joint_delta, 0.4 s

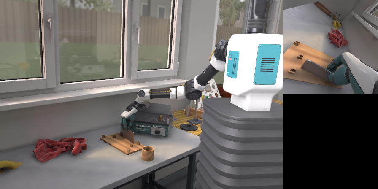R joints 10 42 68 69 -52 -45, 453 -505 839, 5 2 -100, 94 32 6, 0, tips 15 39 124, 24 52 125, 6 54 125, -9 41 58, -20 38 54. Torso joints 457. Base. Camera 582 965 1394, -14 -97 -22, -99 13 4

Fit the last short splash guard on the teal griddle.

R476531560502490553500t501514494i498493497m499494497r500499500l501500500 B500500500
